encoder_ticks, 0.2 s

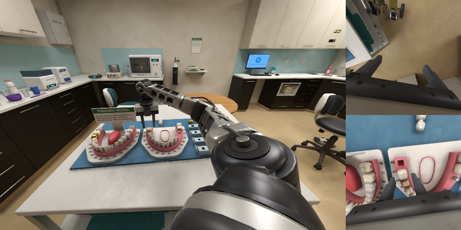R joints 65 62 -49 76 -106 105 53, 477 -456 947, 0 0 -100, -70 -71 0, 43. L joints -14 139 39 86 138 -105 26, 377 298 1240, 0 0 -100, 0 100 0, 110. Torso joints 386. Base. Head -58 28. Camera 88 -77 1287, 47 -75 -47, -85 -53 0
2793,2748,1485,2913,840,3240,2649,43,1883,3635,2487,3023,3617,858,2344,110,386,0,0,2048,1387,2366

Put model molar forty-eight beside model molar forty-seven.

2760,2818,1501,2987,883,3231,2596,43,1884,3635,2487,3023,3618,858,2344,110,386,0,0,2048,1388,2366
